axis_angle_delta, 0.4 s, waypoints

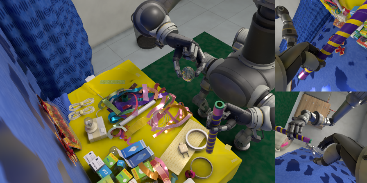R 629 94 426, 59 71 -38, -72 68 13, 30, tips 12 16 105, 20 59 106, 5 60 105, -9 35 47, -18 35 43. L 631 201 280, 99 0 16, 0 100 -1, 0, tips 12 -32 103, 19 -45 104, 5 -42 103, -8 -37 47, -18 -35 43. Camera 950 385 879, -30 -56 -77, -80 59 -11

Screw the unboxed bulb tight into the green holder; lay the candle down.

right position: -1.3 5.3 3.8; rotation: 0.57 -0.70 0.43 17.1; gripper: 1.6; thumb: 0.1 1.5 -0.3; index: -0.1 -0.7 -0.1; middle: 0.0 -0.7 -0.2; ring: 0.0 0.0 0.0; little: 0.0 0.0 0.0
left position: 0.0 0.0 0.0; thumb: 0.1 -1.1 -0.4; index: -0.1 0.7 -0.3; middle: 0.0 0.2 -0.1; ring: 0.0 0.1 0.0; little: 0.0 0.0 0.0
